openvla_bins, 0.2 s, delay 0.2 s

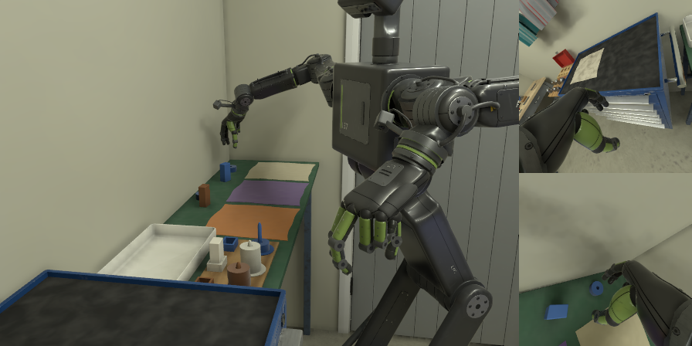R -115 -118 1857, 4 96 28, -50 -22 84, 62, tips 15 8 124, 24 85 126, 6 85 126, -10 41 66, -21 39 60. L 149 115 651, 2 96 27, 91 -13 40, 64, tips 15 -7 125, 24 -86 125, 6 -86 125, -10 -40 66, -22 -39 60. Base. Camera 532, -2 -96 -28

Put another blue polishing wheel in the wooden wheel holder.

125 145 147 128 128 128 166 128 128 128 128 128 128 128 128 128 128 128 128 128 128 128 128 128 128 128 128 128 171 128 128 128 128 128 128 128 128 128 128 128 128 128 128 128 128 128 128
